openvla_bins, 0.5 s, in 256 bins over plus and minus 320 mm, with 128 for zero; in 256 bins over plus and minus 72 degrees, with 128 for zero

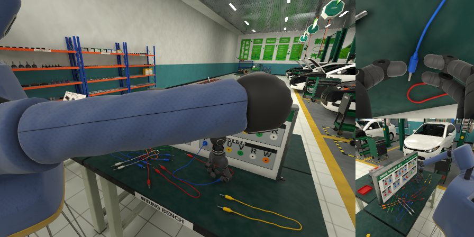R 230 331 898, 13 89 44, -60 -29 75, 24, tips 0 -24 159, 15 23 160, -15 22 160. Base. Camera 642, 1 -94 -34

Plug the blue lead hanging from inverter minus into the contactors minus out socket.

128 135 131 128 130 129 22 128 130 128 128 125 128 128 125 128 128 128 128
